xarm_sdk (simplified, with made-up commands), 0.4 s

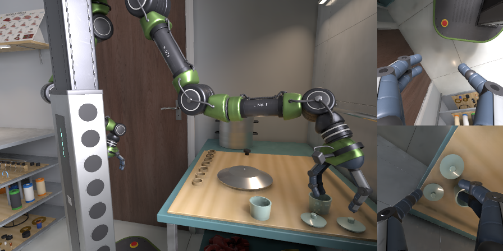R 222 -787 889, 0 1 -100, 34 94 1, 63, tips 0 -40 145, 12 40 147, -12 40 146. L 107 218 711, 15 0 -99, -99 0 -15, 64, tips 0 41 145, 12 -40 146, -12 -40 146. Base. Camera -374 -878 1163, 69 70 -18, 71 -70 -1
right.set_servo_cartesian([221.7, -787.1, 888.8, 179.4, 0.0, 160.4])
right.set_gripper_position(426)
right.move_thumb(0.0, -40.5, 145.5)
right.move_index(11.5, 40.0, 146.9)
right.move_middle(-11.5, 39.6, 146.3)
left.set_servo_cartesian([107.2, 218.3, 711.4, -171.5, 0.2, -89.9])
left.set_gripper_position(429)
left.move_thumb(0.0, 41.2, 145.4)
left.move_index(11.5, -39.6, 146.5)
left.move_middle(-11.5, -39.5, 146.4)
base.move(0.0, 0.0, 0.0)

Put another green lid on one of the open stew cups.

right.set_servo_cartesian([205.4, -749.0, 878.8, 179.2, -0.2, 160.4])
right.set_gripper_position(430)
right.move_thumb(0.0, -41.2, 145.5)
right.move_index(11.5, 40.4, 146.9)
right.move_middle(-11.5, 40.0, 146.3)
left.set_servo_cartesian([107.0, 218.8, 711.3, -171.5, 0.0, -89.9])
left.set_gripper_position(432)
left.move_thumb(0.0, 41.4, 145.4)
left.move_index(11.5, -39.8, 146.3)
left.move_middle(-11.5, -39.7, 146.3)
base.move(0.0, -0.1, 0.0)
